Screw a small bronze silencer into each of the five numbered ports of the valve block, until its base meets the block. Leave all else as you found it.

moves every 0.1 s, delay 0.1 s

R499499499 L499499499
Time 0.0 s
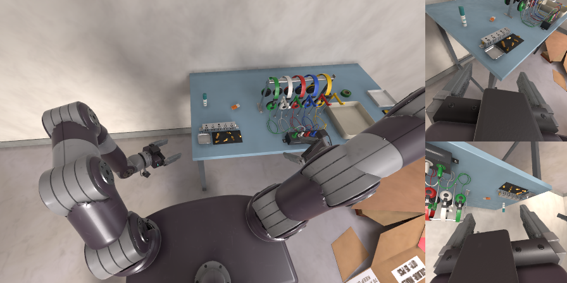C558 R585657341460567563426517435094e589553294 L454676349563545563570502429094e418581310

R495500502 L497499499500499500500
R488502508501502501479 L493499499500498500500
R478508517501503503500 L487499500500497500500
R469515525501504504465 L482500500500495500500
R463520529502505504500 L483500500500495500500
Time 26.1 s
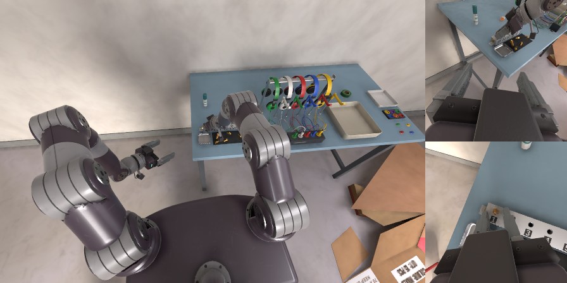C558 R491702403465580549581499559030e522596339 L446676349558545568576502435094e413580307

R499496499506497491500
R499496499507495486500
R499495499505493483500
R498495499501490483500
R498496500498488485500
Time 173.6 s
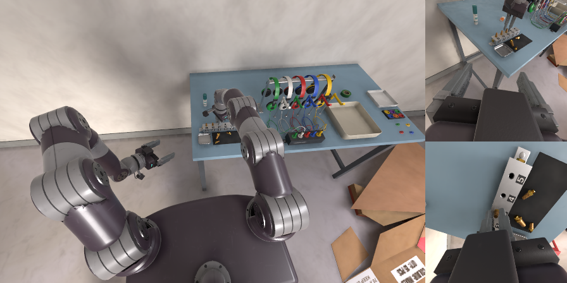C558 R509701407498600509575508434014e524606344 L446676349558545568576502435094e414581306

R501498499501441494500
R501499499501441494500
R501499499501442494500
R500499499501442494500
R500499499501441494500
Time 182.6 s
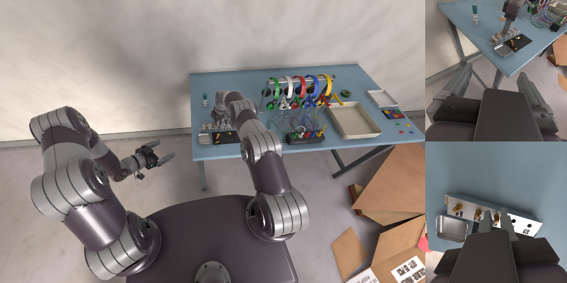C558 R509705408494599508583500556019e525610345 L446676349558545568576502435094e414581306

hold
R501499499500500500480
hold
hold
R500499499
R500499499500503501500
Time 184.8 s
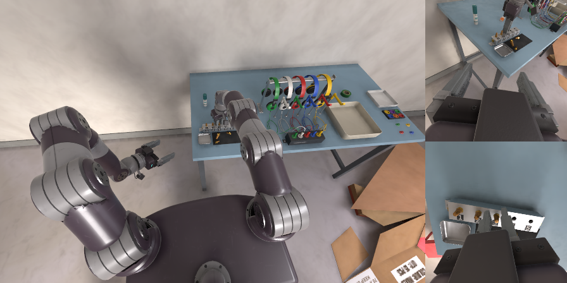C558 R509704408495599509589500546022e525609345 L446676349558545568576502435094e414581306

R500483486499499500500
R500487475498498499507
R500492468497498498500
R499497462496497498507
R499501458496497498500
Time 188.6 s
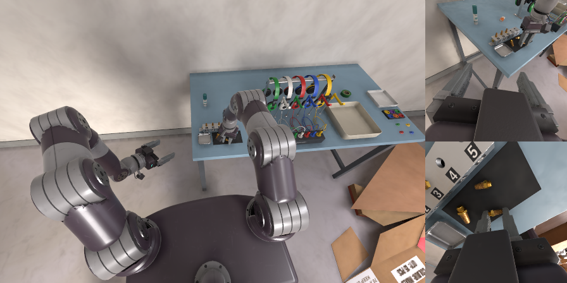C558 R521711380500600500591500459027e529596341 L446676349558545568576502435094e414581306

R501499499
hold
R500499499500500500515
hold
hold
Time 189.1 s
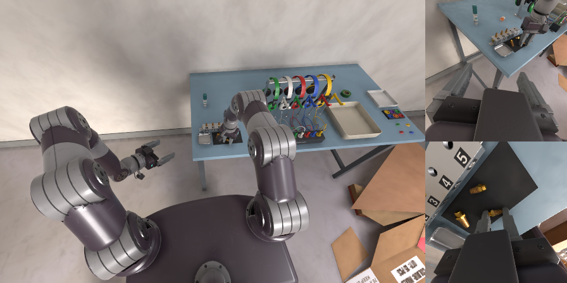C558 R522712380500600500589500454042e529596341 L446676349558545568576502435094e414581306

hold
R501498499
R501492499
R501486499499502501496
R500484499496509504500
R501486500493517508496
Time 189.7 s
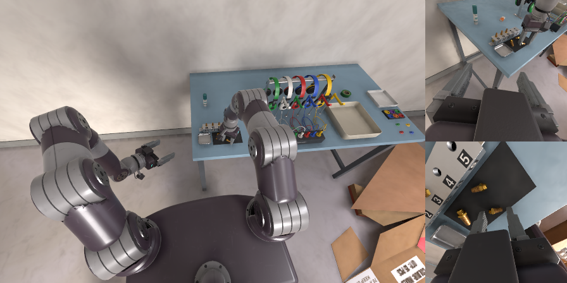C558 R522709380499600499589500454038e530594341 L446676349558545568576502435094e414581306

R501489500491522511500
R501490501490524513497
R501490501490525514500
R501491500491525514497
R501492500492525515500
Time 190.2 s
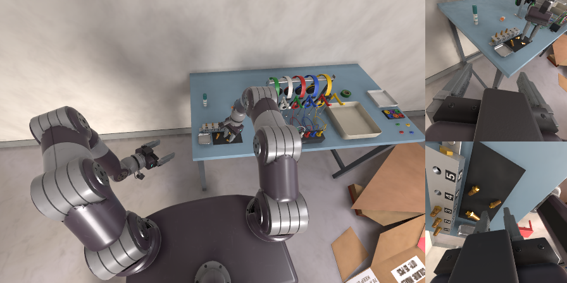C558 R522703381475596487560505420028e540594343 L446676349558545568576502435094e414581306

R501493500493526516497
R501493500494526516500
R501494500495526516500
R501495501497526515500
R501496500498525515500
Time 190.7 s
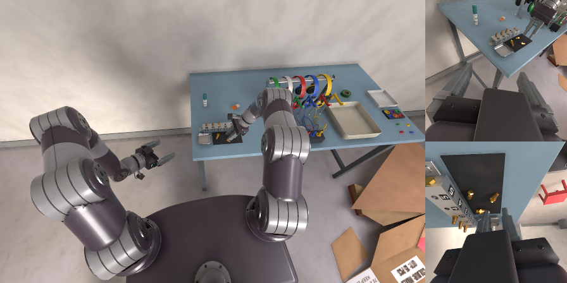C558 R522699382446584496516505401025e551595342 L446676349558545568576502435094e413581306

R501497500499525515500
R501498500499525514497
R501500500500525514500
R501503500502525513500
R501507500502519509500
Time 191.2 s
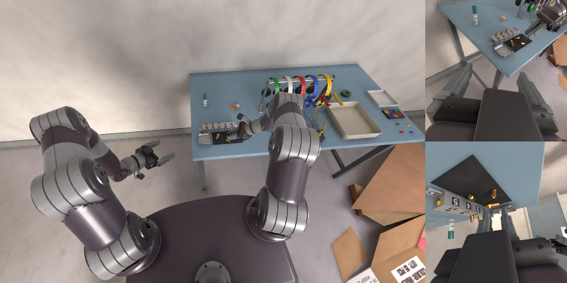C558 R522699382430568523469501405022e557598338 L446676349558545568576502435094e413581306

R501510499501513505500
R500507499501507503500
hold
hold
hold
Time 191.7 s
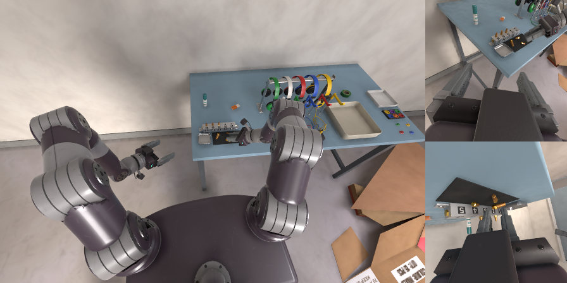C558 R522702382431562536454499411022e558601337 L446676349558545568576502435094e413581306

hold
hold
R499499499
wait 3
R499506499500499500500
R499512499500498499500
R499514499
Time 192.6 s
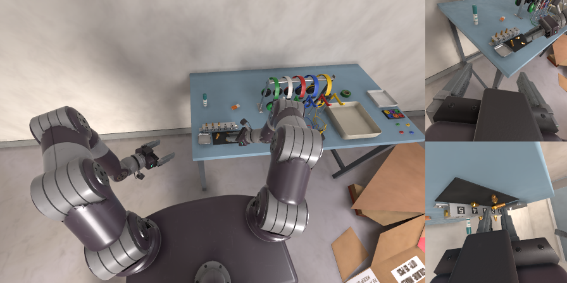C558 R522703382430562536454500411022e558602337 L446676349558545568576502435094e413581306

R500511500
R500508499
R500505499
R500502499
hold
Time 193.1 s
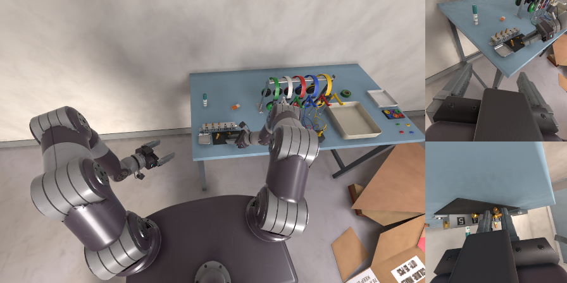C558 R522709382430563534456500410022e558607338 L446676349558545568576502435094e413581306

hold
R500499499500500500484
hold
hold
hold
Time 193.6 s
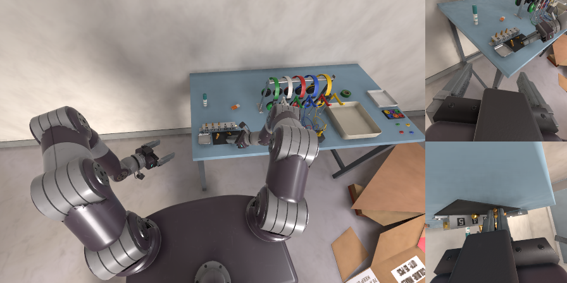C558 R522709382430563534455500410008e558607338 L446676349558545568576502435094e413581306

R500499499500500500497
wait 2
R500492499501500500500
R500485500503498499500
R500480504511490493500
R499479508520482488500
R499481511525476485500
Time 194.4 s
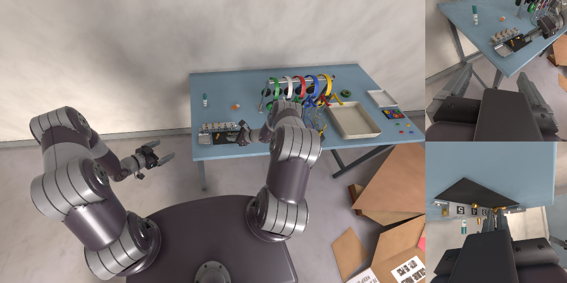C558 R522702384431564535468517407008e557601337 L446676349558545568576502435094e413581306

R500486513528473483500
R500490513529472482500
R499491513529472482500
R499492512529472482500
R499494512529472482500
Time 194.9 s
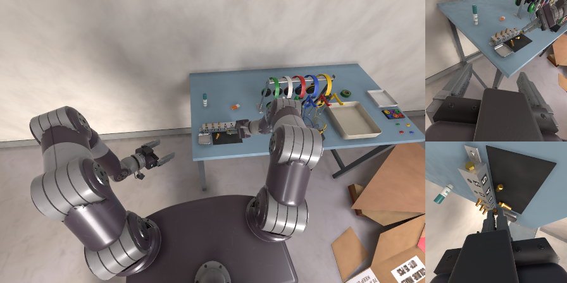C558 R521697391434566535520561423008e555599336 L446676349558545568576502435094e413581306

R499495512529471482500
R499496512528472482500
R499496512528472482500
R498497511528471481500
R498497511528471481500
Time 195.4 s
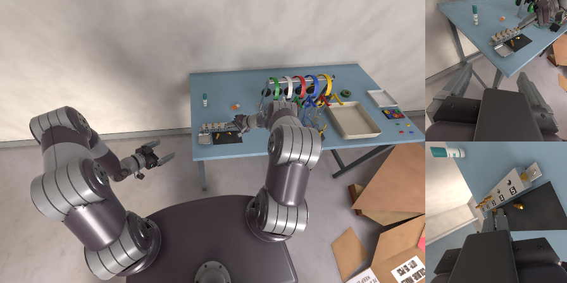C558 R521695398436568536568571485008e552600334 L446676349558545568576502435094e413581306

R498498511528472481500
R498500510528472481500
R498501510528471481500
R499503510527471481500
R499505510526472481500
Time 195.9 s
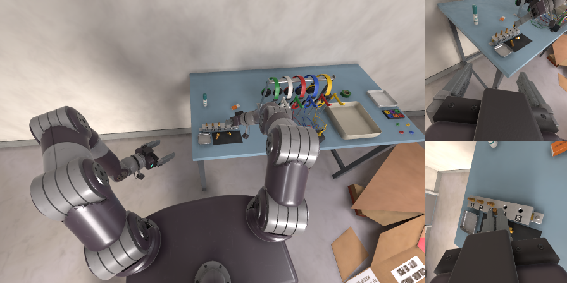C558 R520696404440570538576535554008e550604333 L446676349558545568576502435094e413581306

R499508508522477484500
R499509505516483488500
R499506502509491493500
hold
R500499499501500500500
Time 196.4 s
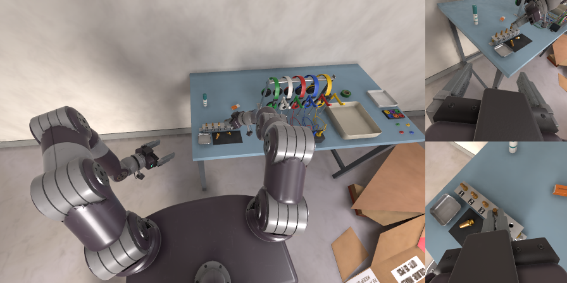C558 R519700407442571540557500582008e548611332 L446676349558545568576502435094e413581306

hold
hold
R502501499
R504504499
R503505499
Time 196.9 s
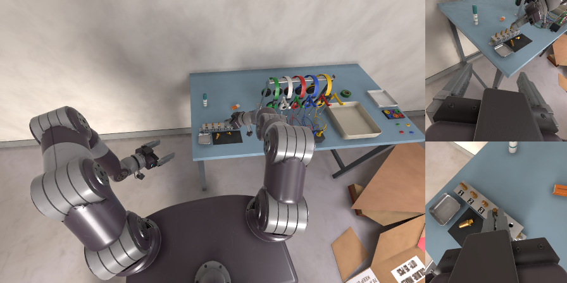C558 R520701407442571541558500582008e549612332 L446676349558545568576502435094e414581306

R501504499
R500503499
R500502499
hold
hold
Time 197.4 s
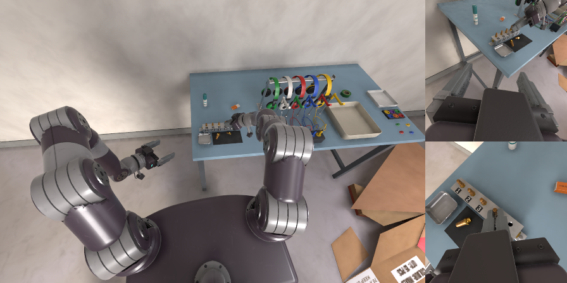C558 R520703407442571541558500582008e549614333 L446676349558545568576502435094e414581306

hold
R501500499
hold
R502500499
hold
hold
R500499499
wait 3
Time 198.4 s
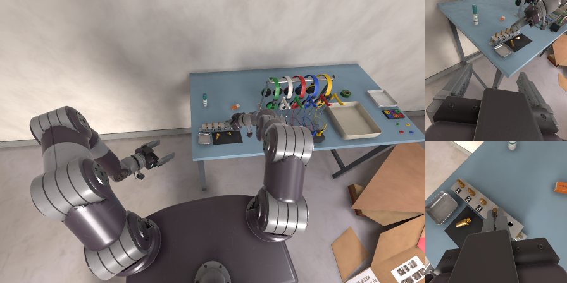C558 R520703407442571541558500582008e549614333 L446676349558545568576502435094e413581306

R501499499500500500522
hold
hold
hold
R499499499501498498500
R499499499504492491500
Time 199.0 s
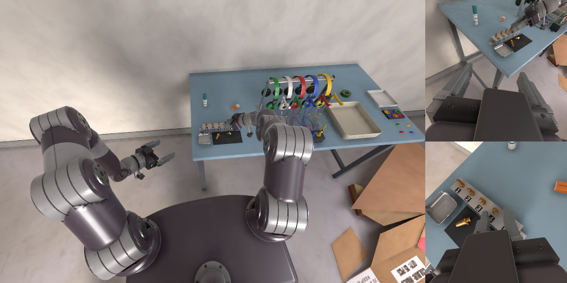C558 R520703407442571540558500582030e549614333 L446676349558545568576502435094e413581306

R498498500507485485500
R497497500508480480500
R497497500508476477500
R497497500508474476500
R497498499507473477500
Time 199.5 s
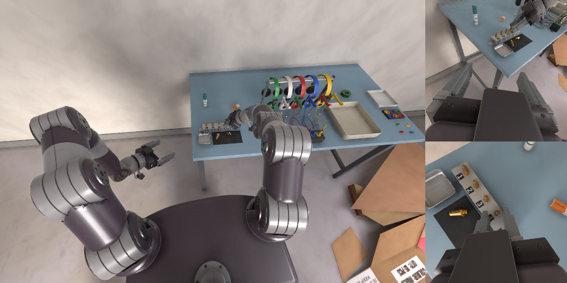C558 R519702407454582533524475594030e544609335 L446676349558545568576502435094e414581306

R498497499506472478500
R499497500504472479500
R499498499503472480500
R500498499502471480500
R501497499501470481500
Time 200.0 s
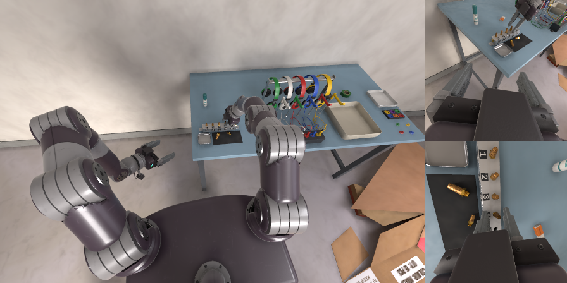C558 R518701407471593523469468590030e538607337 L446676349558545568576502435094e414581306

R501496500499469482500
R502496500497469482500
R502497500497471484500e487504510
R502497500497476488500e489498512 Le500500500
R501497500497483492500
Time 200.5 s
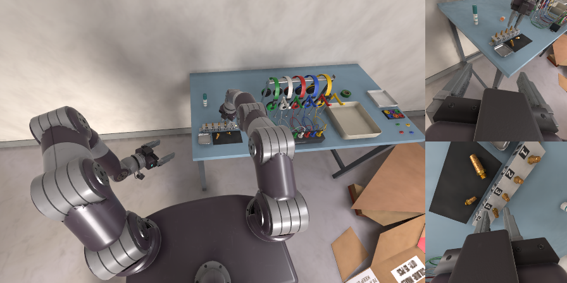C558 R519700408494599510416490554030e531608343 L446677349558545568576502435094e414581306

R501498499499492496500
hold
R500499498500500500500
hold
R500499499
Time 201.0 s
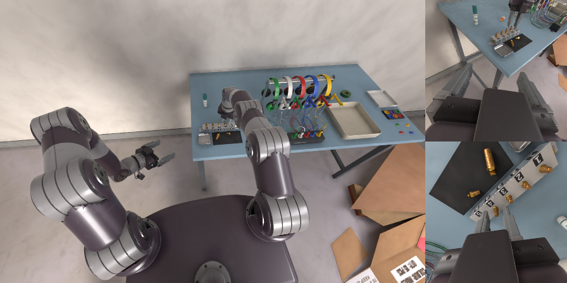C558 R519700408499600508410495544030e530608343 L446677349558545568576502435094e414581306

R501499499500509501470
R500500499500530502500
R500500499499549504500
R500500499499558505500
R500500499499559506500
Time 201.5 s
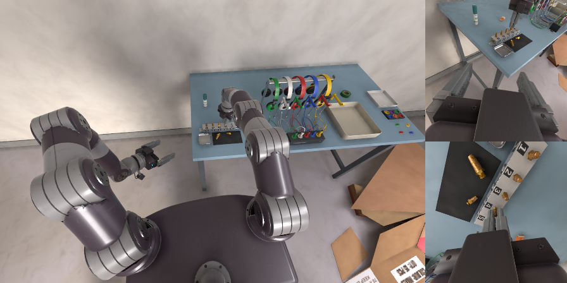C558 R519700408499600508442493581007e530609344 L446677349558545568576502435094e414581306

R500501499500558505500
R500501499500558505500e499495504 Le500500499
R500500499500558505500
R500500499499558506500
R500500499499558506500
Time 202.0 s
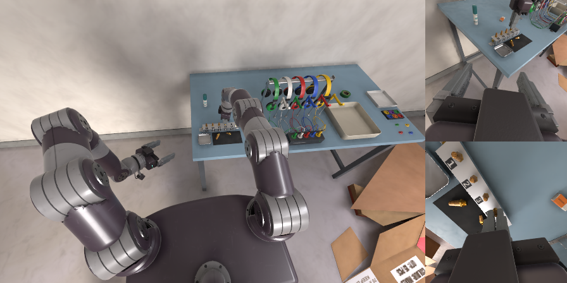C558 R519701408499600508543493590007e530607345 L446677349558545568576502435094e414582306

R500500499499558505500
R500500500500558505500
R500500500500558506500
R500501500500558506500
R500501500500558506500
